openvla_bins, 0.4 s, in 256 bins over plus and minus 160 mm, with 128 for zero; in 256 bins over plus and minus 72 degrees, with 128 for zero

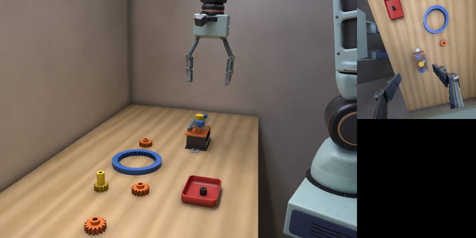R 90 -121 961, -3 95 31, -97 -10 20, 100. Base. Camera 397, 3 -95 -31

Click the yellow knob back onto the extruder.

135 127 121 128 128 128 184 128 128 128
